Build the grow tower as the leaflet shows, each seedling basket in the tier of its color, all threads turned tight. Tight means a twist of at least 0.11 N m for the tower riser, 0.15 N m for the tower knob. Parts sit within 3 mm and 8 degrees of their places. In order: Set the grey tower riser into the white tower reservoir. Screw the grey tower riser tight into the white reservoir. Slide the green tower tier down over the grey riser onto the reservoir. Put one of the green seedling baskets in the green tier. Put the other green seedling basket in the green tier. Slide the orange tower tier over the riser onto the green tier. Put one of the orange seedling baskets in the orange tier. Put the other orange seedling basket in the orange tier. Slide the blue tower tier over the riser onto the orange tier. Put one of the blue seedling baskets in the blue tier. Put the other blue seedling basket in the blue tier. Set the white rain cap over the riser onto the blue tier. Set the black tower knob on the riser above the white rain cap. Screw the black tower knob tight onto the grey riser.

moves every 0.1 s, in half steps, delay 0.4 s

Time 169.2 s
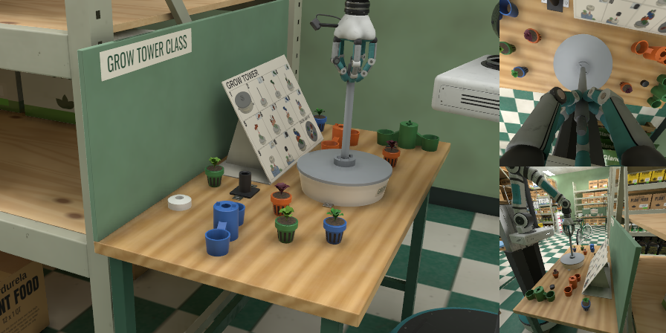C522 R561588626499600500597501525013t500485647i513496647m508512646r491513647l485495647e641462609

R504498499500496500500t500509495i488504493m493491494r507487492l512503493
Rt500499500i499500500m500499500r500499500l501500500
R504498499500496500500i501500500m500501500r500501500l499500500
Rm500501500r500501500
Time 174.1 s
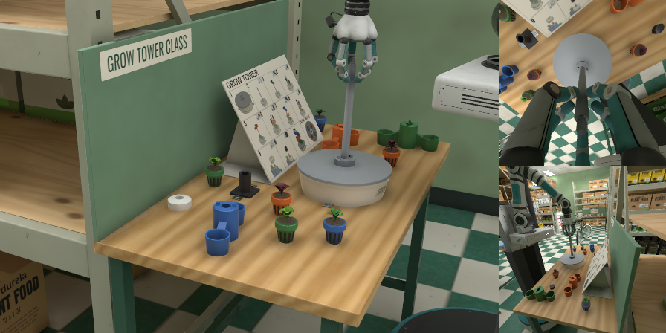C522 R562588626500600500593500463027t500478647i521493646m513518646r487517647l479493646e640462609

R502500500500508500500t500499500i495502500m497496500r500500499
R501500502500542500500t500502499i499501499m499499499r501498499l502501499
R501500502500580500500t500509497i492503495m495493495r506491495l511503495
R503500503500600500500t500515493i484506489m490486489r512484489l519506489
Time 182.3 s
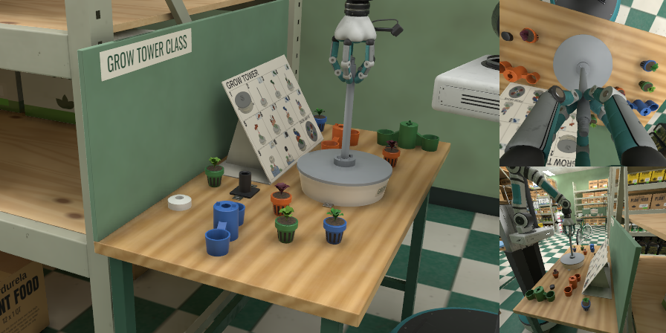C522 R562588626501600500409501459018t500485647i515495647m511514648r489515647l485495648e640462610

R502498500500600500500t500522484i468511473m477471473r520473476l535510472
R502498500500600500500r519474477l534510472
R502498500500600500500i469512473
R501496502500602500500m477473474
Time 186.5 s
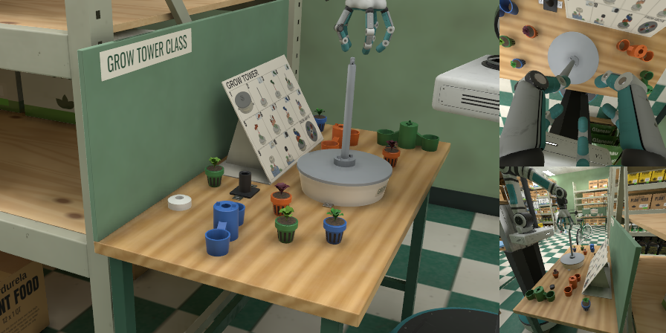C522 R570572639500600499592501539073t500455646i543486647m526536646r475536646l458487646e653461607

R544580594502482500500
R546580595502482499500
R546578595504484499500
R546578595504484501500
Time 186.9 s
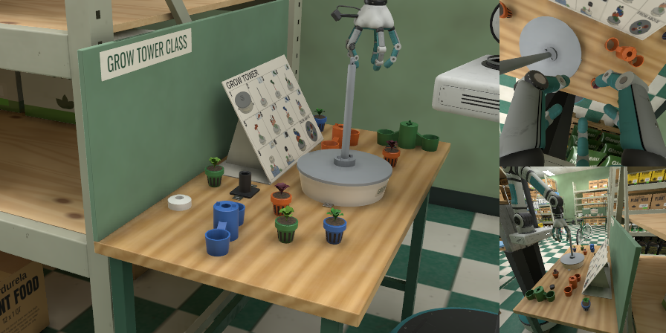C522 R579588660500600499586501552075t500455646i543486647m527537646r474537646l457486646e644462613

R546578595502482500500
R546578595502482500500
R544578594502482500500
R544578592502482500500
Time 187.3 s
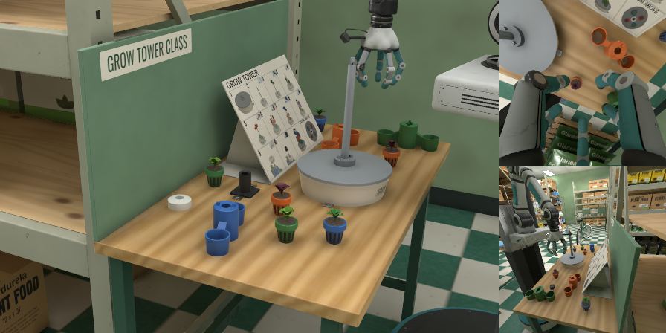C522 R589605680500600499578501562075t500455646i543486647m527537646r474537646l457486646e634466629

R543574588502484499500
R536562574504486499500
R527550560504488501500
R520534539502492500500
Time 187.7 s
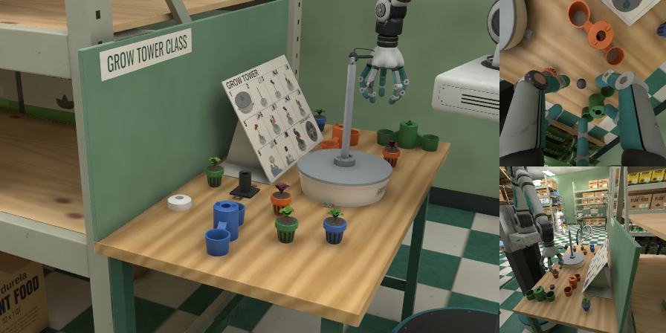C522 R597619697500600499571501570075t500455646i543486647m527537646r474537646l457486646e628476649

R513520524
R507510512502498500500
R503504505
hold
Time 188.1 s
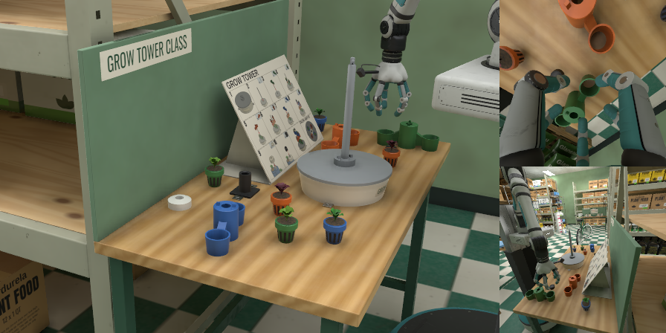C522 R606635716500600499562501579075t500455646i543486647m527537646r474537646l457486646e628487665

R500498500
hold
hold
hold
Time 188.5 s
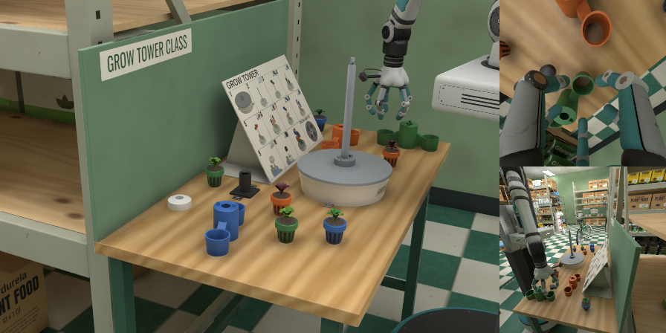C522 R608638720500600499560501580075t500455646i543486647m527537646r474537646l457486646e629490668

hold
hold
R501498496
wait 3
R500514500t500503500i497501500m498498500r502497500l503501500
R500530498t500505500i495502500m497497500r503496500l505501500
R502546499m497497500
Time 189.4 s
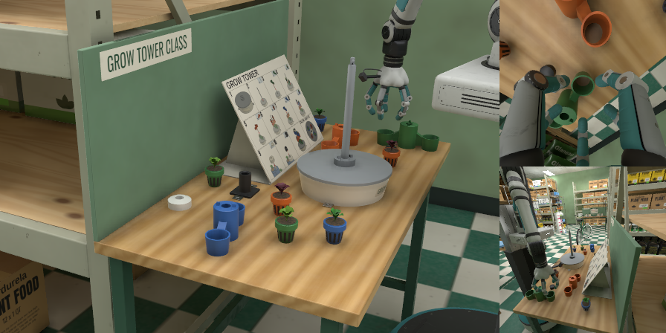C522 R608638720500600500560500580075t500455646i543486647m527537646r474537646l457486646e629490668

R502554499t500503500i497501500m498497500l503501500
R502552499t500503499i496501499m498497499r502496499l504501499
R500542498t500508498i489504497m494491498r507490497l511504497
R500528498t500500501i499500500m499499500r500500501l500500501
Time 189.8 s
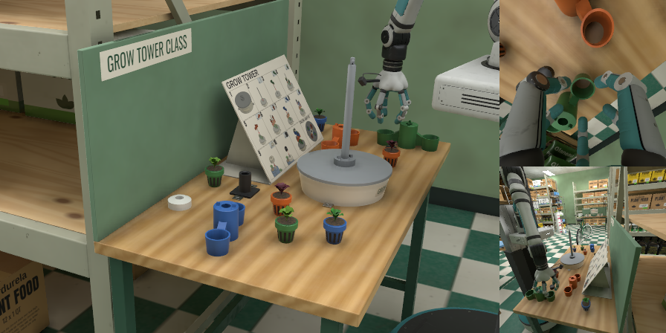C522 R607643720500600500560500580068t500458646i540487647m525535646r476534646l460487646e628492670

R500518498t500498501i503499501m501501501r498503501l497499501
R500508498
hold
R502500499
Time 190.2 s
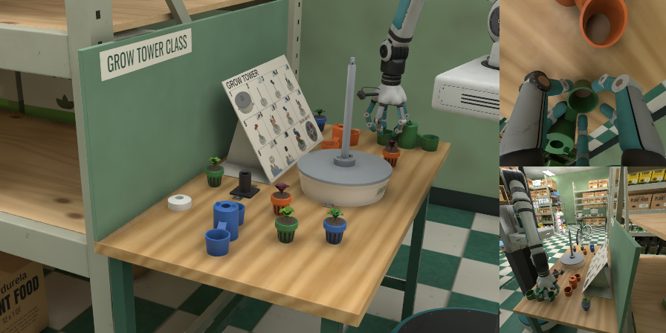C522 R608653720500600500560501580058t500463646i535488646m522531645r478529645l465489645e626500675

hold
hold
hold
Rt500503500i497501500m498498500r502497500l503501500
Rt500505500i496502500m498497500r503496500l504501500
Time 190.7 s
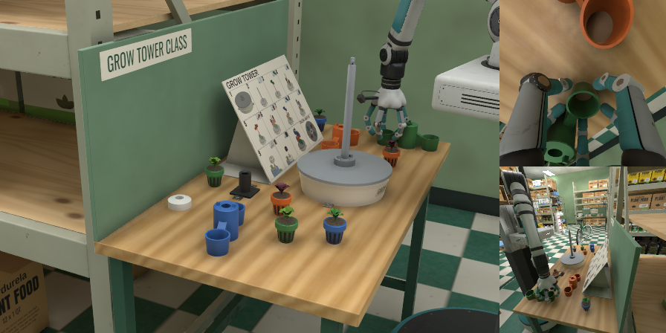C522 R608656720500600500560500580063t500461647i538488646m523532646r477532646l462488646e625502676

Rt500505500i496502500m498497500l504501500
Rt500505500i496501500m498496500r503496500l504502500
Rt500505500i496501500m498497500r503496500l504502500
Rt500505500i496501500m498497500r503496500l504502500
Rt500499500i496501500m499499500r503496500l505501500
Rt500499500i498501500m500501500r500500499l505501500
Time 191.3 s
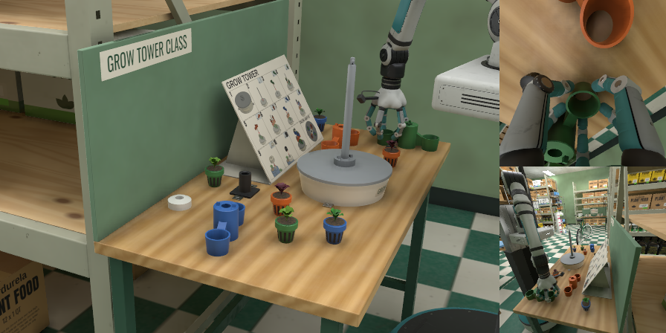C522 R608656720500600500560500580054t500466647i534489646m521529646r479529646l466489646e625502676

Rt500506498i494502498m496495498r504495497l505501498
Rt500516494i481506491m488484492r512483491l518506491
Rt500524488i469510482m481474483r519474482l530510482
Rt500526486i466511479m479471480r521471479l533510479
R499488496500498500500i467510480
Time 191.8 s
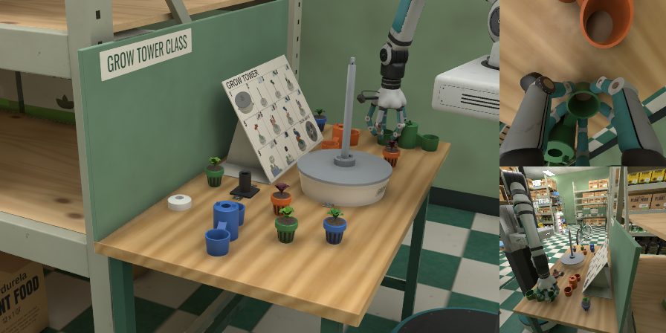C522 R608656720500600500560500580050t500467647i531490647m520528647r481526647l470490647e625502676

R494470490i468510481m480473481
R482448473500494500500
R465430447500490500500
R453422427500486498500
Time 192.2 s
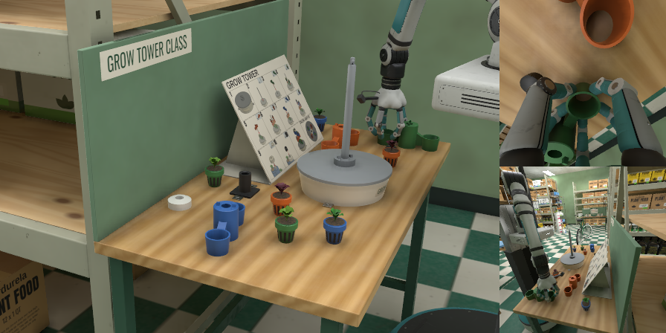C522 R608656720499600500560501580045t500470646i529491646m519526646r482525646l472492646e625502676

R449418420500484498500
R447416420498484500500
R447414420498484500500
R447414420498484500500
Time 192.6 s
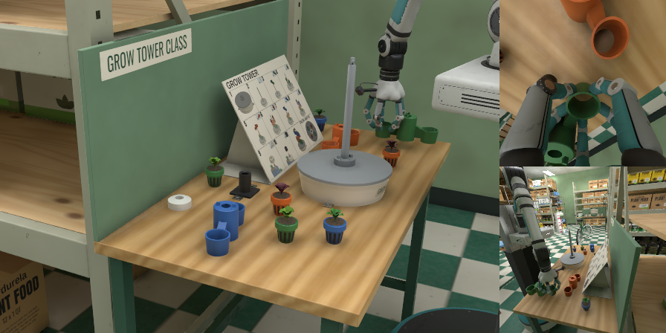C522 R603646714499600500556501583045t500470646i528491646m519525646r482525646l471492646e624494669

R447414420498484500500
R447416420498484500500
R447416418498484501500
R447416418498482501500m479474481r522472479l533509480
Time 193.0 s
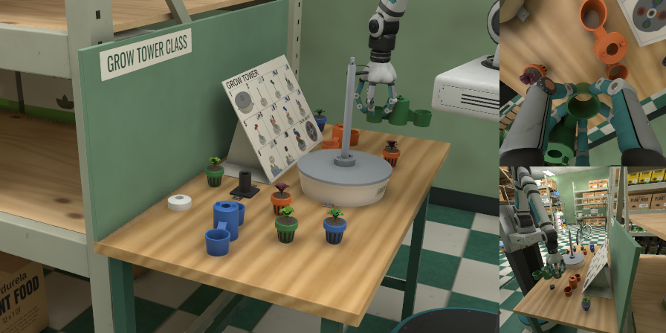C522 R592628697500600500546500589045t500470646i528491646m519525645r482525646l471492646e623479652

R447416420498482500500
R447416420498484500500
R447416420498484500500
R447416418498484500500
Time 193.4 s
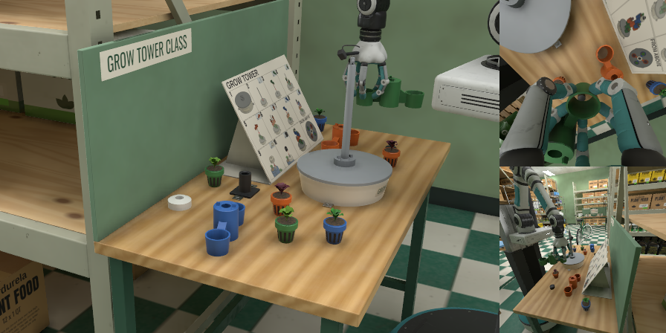C522 R580610680500600500535500594045t500470646i528491646m519525645r482525646l471492646e626469633

R447416418498482500500
R450420414498482500500
R451424411498482500500
R452430409498484500500
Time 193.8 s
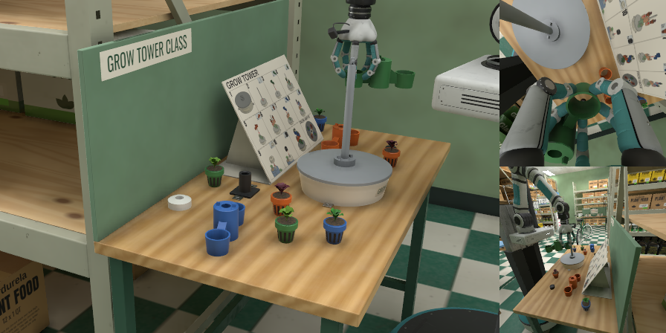C522 R568593662500600501523499597045t500471646i528491646m519526645r482525646l471492646e634464619

R452436405498484501500
R457450410498484500500
R466466424498488500500
R476482445496492499500
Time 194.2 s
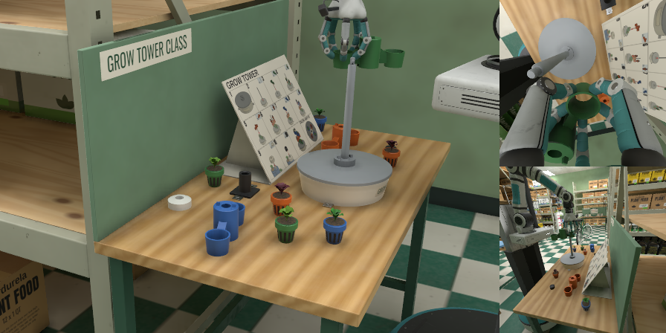C522 R557576644500600501510499600045t500471646i528491646m518526645r482525646l471492646e640462612

R484490463498494500500
R491494477
R498496489
R501498496
